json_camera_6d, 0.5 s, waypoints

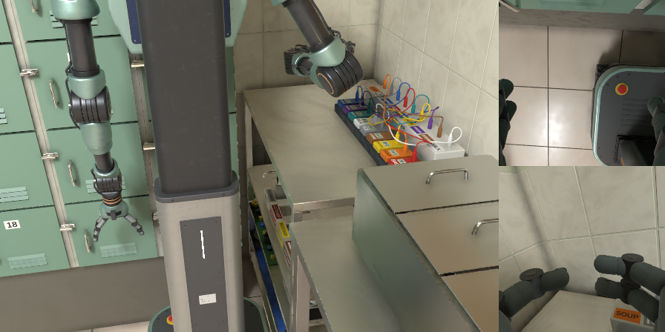R 330 -415 1744, 79 -36 50, 61 53 -59, 21, tips 0 -20 130, 12 19 130, -12 19 130. L -440 228 1729, -3 79 61, 99 -8 15, 126, tips 0 75 145, 12 -74 147, -12 -74 147. Base. Camera 1641, -3 -87 -49
{"right": {"position": [0.330, -0.415, 1.744], "rotation": [0.054, -0.771, -0.634, 0.612, 0.528, -0.590], "gripper": 0.021, "thumb": [0.000, -0.020, 0.130], "index": [0.012, 0.019, 0.130], "middle": [-0.012, 0.019, 0.130]}, "left": {"position": [-0.440, 0.228, 1.729], "rotation": [-0.164, -0.605, 0.779, 0.986, -0.075, 0.149], "gripper": 0.126, "thumb": [0.000, 0.075, 0.145], "index": [0.012, -0.074, 0.147], "middle": [-0.012, -0.074, 0.147]}, "base": [0.000, 0.000, 0.000]}

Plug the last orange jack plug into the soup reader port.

{"right": {"position": [0.329, -0.414, 1.745], "rotation": [0.054, -0.772, -0.634, 0.612, 0.527, -0.590], "gripper": 0.021, "thumb": [0.000, -0.020, 0.129], "index": [0.012, 0.018, 0.130], "middle": [-0.012, 0.019, 0.130]}, "left": {"position": [-0.440, 0.228, 1.729], "rotation": [-0.164, -0.605, 0.779, 0.986, -0.076, 0.149], "gripper": 0.126, "thumb": [0.000, 0.075, 0.145], "index": [0.012, -0.074, 0.147], "middle": [-0.012, -0.074, 0.147]}, "base": [0.000, 0.000, 0.000]}
